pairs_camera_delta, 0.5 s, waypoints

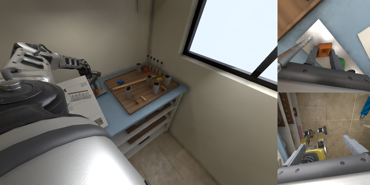R 293 142 40, 0 72 69, 73 47 -49, 110. L -327 -14 741, 12 74 66, -24 67 -71, 34. Base. Head 43 44. Camera 536, 0 -72 -69

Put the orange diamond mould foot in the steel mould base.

R: position x=+0 y=-1 z=+0 rotation rx=+0.0 ry=+0.0 rz=+0.1 | L: position x=+0 y=+6 z=+5 rotation rx=+0.0 ry=+0.0 rz=+0.1 grip=-11 | base forward=+0 left=+0 turn_left=+0.0 | head pan=-0.4 tilt=-0.1
